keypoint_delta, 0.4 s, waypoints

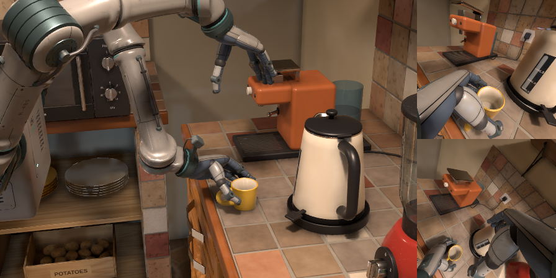R 57 379 1151, 0 100 0, 86 0 51, 93, tips 15 -10 122, 21 103 119, 4 105 123, -13 105 119, -28 101 98. L 63 637 1159, 71 64 -29, -38 -1 -93, 83, tips 15 1 122, 21 -96 121, 4 -97 123, -12 -96 120, -28 -96 102. Camera 681, -1 40 92, 100 3 0

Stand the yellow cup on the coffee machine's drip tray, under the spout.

R500500500 L503503499501499504498499496t500500500i500501500m500500500r500500500l500499500
